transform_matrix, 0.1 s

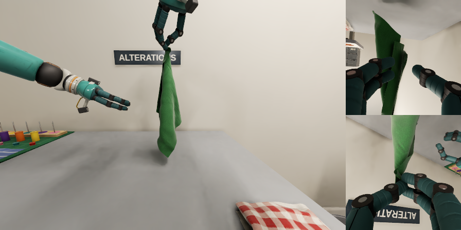R 610 24 1173, 62 29 -73, -55 82 -13, 0, tips 0 -2 141, 12 5 146, -12 4 145. L 626 179 973, 23 -88 -42, 97 26 0, 26, tips 0 22 145, 12 -21 146, -12 -21 146. Base. Head 0 12. Camera 196 0 1020, 98 0 -20, 0 -100 0
right matrix: -0.559 -0.550 0.620 0.610 -0.484 0.824 0.295 0.024 -0.673 -0.135 -0.727 1.173; gripper: 0.000; thumb: 0.000 -0.002 0.141; index: 0.012 0.005 0.146; middle: -0.012 0.004 0.145
left matrix: -0.108 0.967 0.233 0.626 0.401 0.257 -0.879 0.179 -0.910 -0.002 -0.415 0.973; gripper: 0.026; thumb: 0.000 0.022 0.145; index: 0.012 -0.021 0.146; middle: -0.012 -0.021 0.146
base: 0.000 0.000 0.000
head: 0.001 0.201

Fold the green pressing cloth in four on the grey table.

right matrix: -0.501 -0.640 0.582 0.607 -0.544 0.756 0.363 0.022 -0.673 -0.135 -0.727 1.173; thumb: 0.000 0.015 0.131; index: 0.012 -0.012 0.136; middle: -0.012 -0.012 0.137
left matrix: -0.108 0.967 0.233 0.626 0.401 0.257 -0.879 0.179 -0.910 -0.002 -0.416 0.973
base: 0.000 0.000 -0.001
head: 0.000 0.203
